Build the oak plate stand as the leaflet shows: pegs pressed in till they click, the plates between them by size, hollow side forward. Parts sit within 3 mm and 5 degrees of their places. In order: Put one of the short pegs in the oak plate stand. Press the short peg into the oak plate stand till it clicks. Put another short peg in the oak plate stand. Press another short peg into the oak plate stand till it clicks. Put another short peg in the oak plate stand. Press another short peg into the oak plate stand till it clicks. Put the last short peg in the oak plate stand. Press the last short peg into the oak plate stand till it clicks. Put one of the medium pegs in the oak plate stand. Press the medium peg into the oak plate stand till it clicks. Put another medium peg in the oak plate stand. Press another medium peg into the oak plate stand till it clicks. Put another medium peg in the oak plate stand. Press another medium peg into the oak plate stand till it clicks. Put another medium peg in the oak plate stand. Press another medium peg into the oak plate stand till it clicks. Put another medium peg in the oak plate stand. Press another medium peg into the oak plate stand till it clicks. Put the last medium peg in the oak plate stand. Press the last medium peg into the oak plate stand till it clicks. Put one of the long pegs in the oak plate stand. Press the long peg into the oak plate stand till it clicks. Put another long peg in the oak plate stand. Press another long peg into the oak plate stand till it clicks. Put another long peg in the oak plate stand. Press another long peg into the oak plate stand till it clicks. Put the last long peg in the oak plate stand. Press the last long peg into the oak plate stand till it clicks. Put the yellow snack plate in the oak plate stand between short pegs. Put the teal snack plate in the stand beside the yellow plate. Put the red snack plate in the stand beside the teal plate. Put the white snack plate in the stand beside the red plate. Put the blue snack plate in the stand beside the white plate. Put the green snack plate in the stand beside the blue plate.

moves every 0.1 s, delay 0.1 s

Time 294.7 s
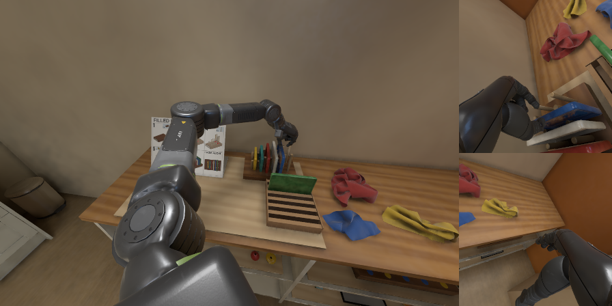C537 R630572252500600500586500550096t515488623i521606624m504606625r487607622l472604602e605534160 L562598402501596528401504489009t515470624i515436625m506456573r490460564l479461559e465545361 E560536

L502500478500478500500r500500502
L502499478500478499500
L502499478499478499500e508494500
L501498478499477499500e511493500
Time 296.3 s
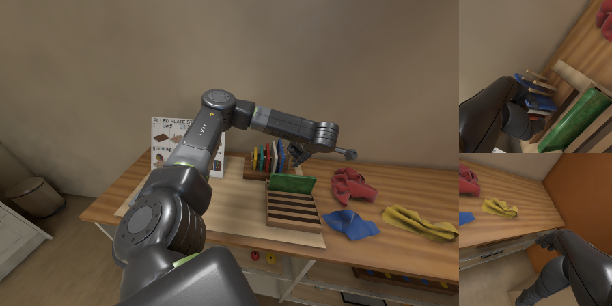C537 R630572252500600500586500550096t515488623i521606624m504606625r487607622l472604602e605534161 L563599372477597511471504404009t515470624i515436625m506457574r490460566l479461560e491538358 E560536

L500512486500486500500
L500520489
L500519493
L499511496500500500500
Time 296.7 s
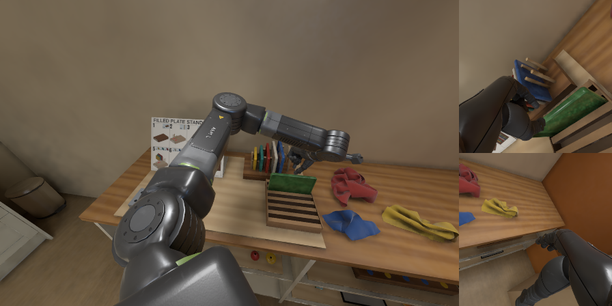C537 R630572252500600500586500550096t515488623i521606624m504606625r487607622l472604602e605534161 L564606367475597508483504401009t515470624i515436625m506457574r490460566l479461560e496541357 E560536

hold
hold
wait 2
L499499500
L499499501
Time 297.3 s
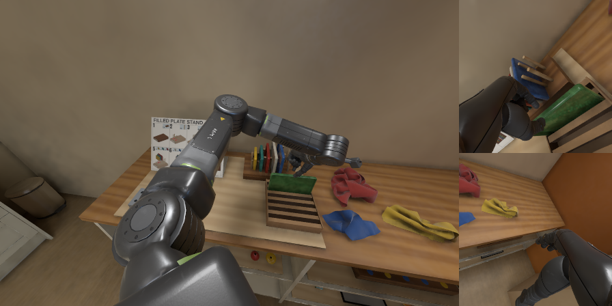C537 R630572252500600500586500550096t515488623i521606624m504606625r487607622l472604602e605534160 L564607367476597508483504401009t515470624i515436625m506457574r490460566l479461560e496541357 E560536

hold
hold
hold
L499503499
L499508498
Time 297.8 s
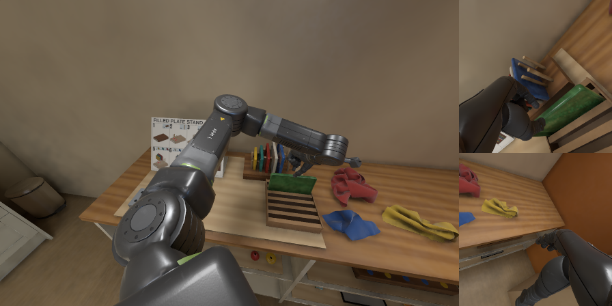C537 R630572252500600500586500550096t515488623i521606624m504606625r487607622l472604602e605534160 L564607367476597508483504401009t515470624i515436625m506457574r490460566l479461560e496541357 E560536

L499511498e504502499
L500510499t500499500i500502500
L500506499t500496500i500504500
L499503499
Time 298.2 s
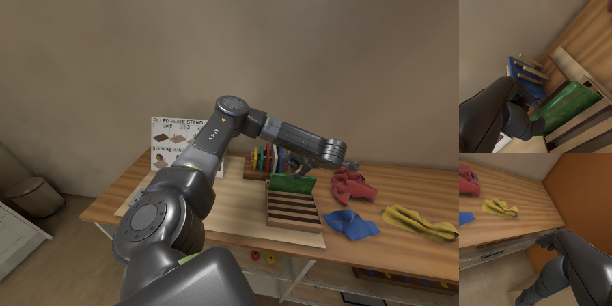C537 R630572252500600500586500550096t515488623i521606624m504606625r487607622l472604602e605534160 L564611367475597508483504401008t515470624i515437625m506457574r490460566l479461560e497542357 E560536

Li500504500
Lt500497500i500504500
L499499500t500501500i500501500
Lt501496499i501505498m500500499l500500499
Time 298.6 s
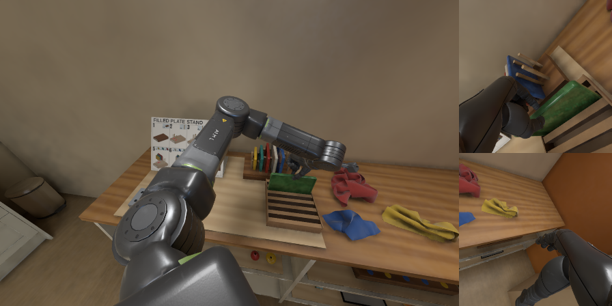C537 R630572252500600500586500550096t515488623i521606624m504606625r487607622l472604602e605534160 L564611367476597508483504401004t515467624i516440626m506456574r490460566l479461560e497542357 E560536

Lt502490497i502510496m500500497r500500497l500500497
Lt502486495i502512495
Lm500500497r500500497l501500497
Lt501487496i502511496m500500497r500500497l501499497
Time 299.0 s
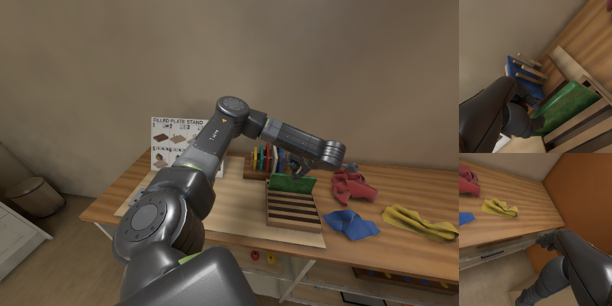C537 R630572252500600500586500550096t515488623i521606624m504606625r487607622l472604602e605534160 L564611367475597508483504401002t515466623i516442625m506456571r490460563l479461557e497542357 E560536

Lm500500497
L499494499m500500497r500500497l500500498
L499485499m500500497r500500497l500500498
L500474499
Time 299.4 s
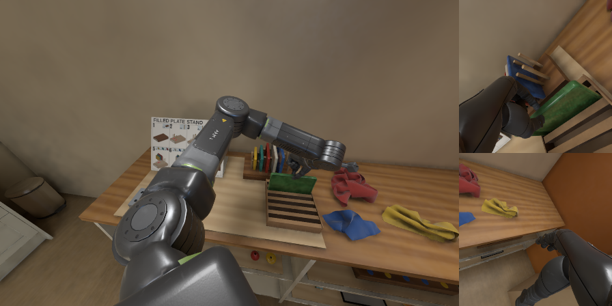C537 R630572252500600500586500550096t515488623i521606624m504606625r487607622l472604602e605534160 L563609367475597508483503401002t515465624i517441625m506456567r491460559l479460553e497542357 E560536

L500465499i501512496m500500497r499499498l500499498
L500456499
L499448499m500500497e495479497
L499442501m500499498r500499499l500499499e496474495
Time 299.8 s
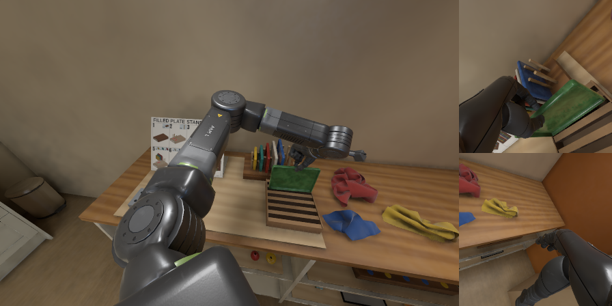C537 R630572252500600500586500550096t515488623i521606624m504606625r487607622l472604602e605534160 L564595367476597508483504401002t515465624i516441625m506456565r490459557l479459552e495536357 E560536

L500439504e496474494
L501444509500502500500e495479495
L501457513500507501500m500500499r500498499e491487498
L501471515500513501500e487493501
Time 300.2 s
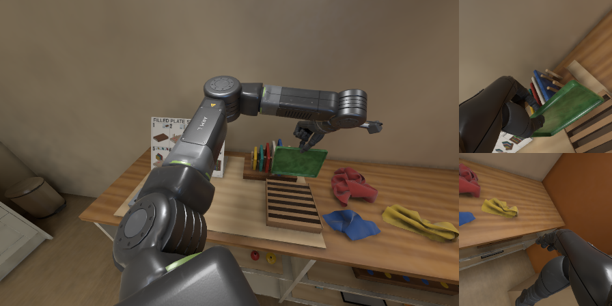C537 R630572252500600500586500550096t515488623i521606624m504606625r487607622l472604602e605534160 L564574371475597509478503403002t515465624i516441625m506455563r490458556l478458551e492528355 E560536

L501482514500518500500e483497503
L500488512500520500500
L500490511500521500500
L500491512501521500500
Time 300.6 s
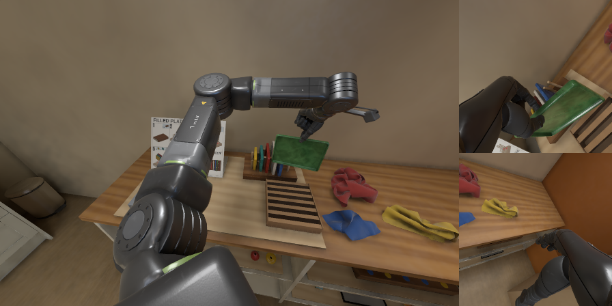C537 R630572252500600500586500550096t515488623i521606624m504606625r487607622l472604602e605534160 L565570376477596514456503410002t515465624i516441625m506455562r490457556l478458551e486528356 E560536

L501491514501521499500
L501493515500520500500
L501493517500521500500
L501494517500521500500
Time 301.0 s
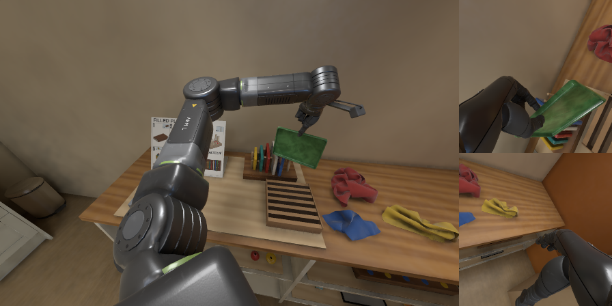C537 R630572252500600500586500550096t515488623i521606624m504606625r487607622l472604602e605534160 L565568382482596519433503426002t515465624i516441625m506455562r490457556l478458551e479530358 E560536

L501494517500521499500
L501493517500520500500e488503501
L501493517500521500500
L501493517500521500500
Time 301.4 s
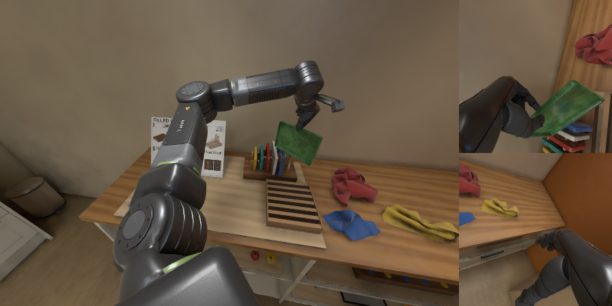C537 R630571252500600500586500550096t515488623i521606624m504606625r487607622l472604602e605534160 L566566389488596523416502446002t515465624i516441625m506455562r490457556l478458551e474532359 E560536

L501494517500521500500
L501493518500521500500
L501494518500521500500
L501493517500521500500
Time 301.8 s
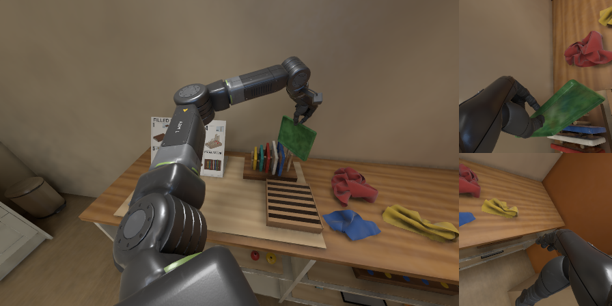C537 R630571252500600500586500550096t515488623i521606624m504606625r487607622l472604602e605534160 L567564397495597525404502472002t515465624i516441625m506455562r490457556l478458551e473534359 E560536

L501495515501521500500
L501495512501521499500
L500497509501521500500
L500501510500519500500
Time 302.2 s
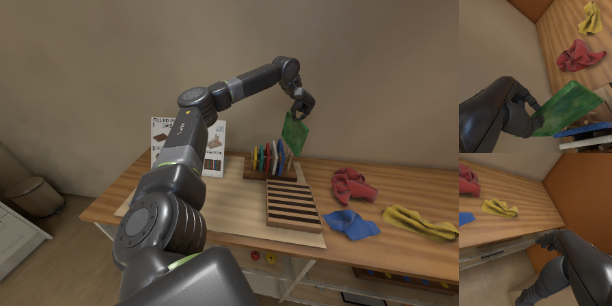C537 R630571252500600500586500550096t515488623i521606624m504606625r487607622l472604602e605534160 L568564402502597526400502499002t515465624i516441625m506455562r490457556l478458551e475536360 E560536

L501509514500516500500
L501516515500510500500e513505500
L501521510
L500517504
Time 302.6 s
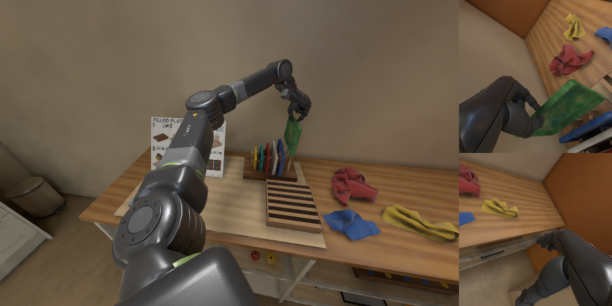C537 R630571252500600500586500550096t515488623i521606624m504606625r487607622l472604602e605534160 L569570408506597525401502514002t515465624i516441625m506455562r490457556l478458551e480539360 E560536

L499508499
L499500498
hold
hold
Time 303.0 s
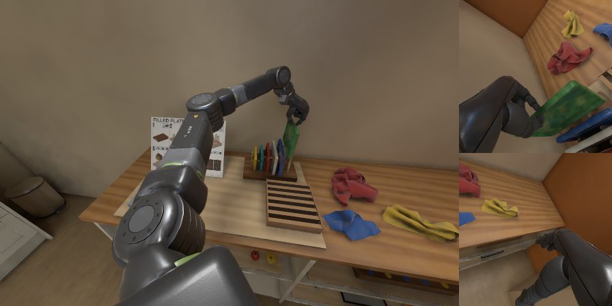C537 R630571252500600500586500550096t515488623i521606624m504606625r487607622l472604602e605534160 L569572408506597525401502514002t515465624i516441625m506455562r490457556l478458551e479540360 E560536

hold
hold
L500497497
hold
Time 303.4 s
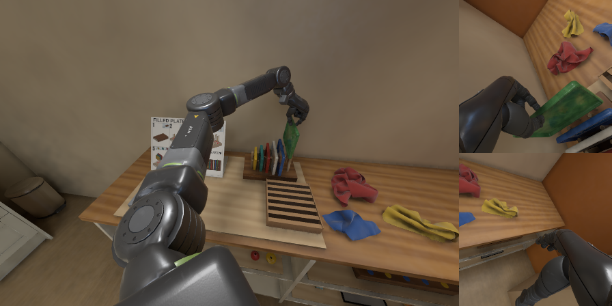C537 R630571252500600500586500550096t515488623i521606624m504606625r487607622l472604602e605534160 L569573408505597525401502514002t515465624i516441625m506455562r490457556l478458551e479540360 E560536

hold
hold
L499498498498501498500
L499499498496501497500
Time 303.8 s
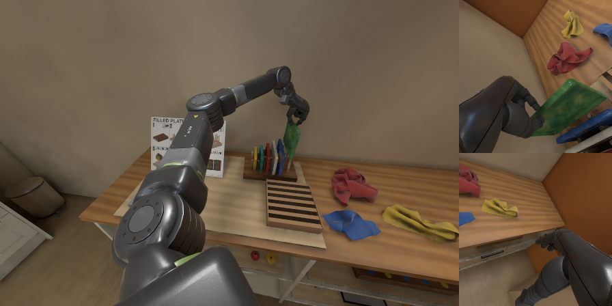C537 R630571252500600500586500550096t515488623i521606624m504606625r487607622l472604602e605534160 L569572408506597525401503514002t515465624i516441625m506455562r490457556l478458551e479540360 E560536

L498499498496501498500
L499500497
L500503497
L500509497
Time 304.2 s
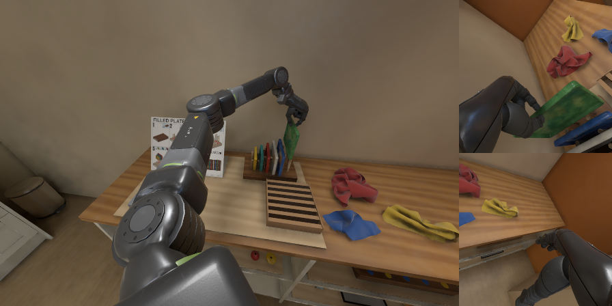C537 R630571252500600500586500550096t515488623i521606624m504606625r487607622l472604602e605534160 L569574407508597521401505515002t515465624i516441625m506455562r490457556l478458551e479541360 E560536

L500517498
L499524499
L499533499
L499539499e496514502
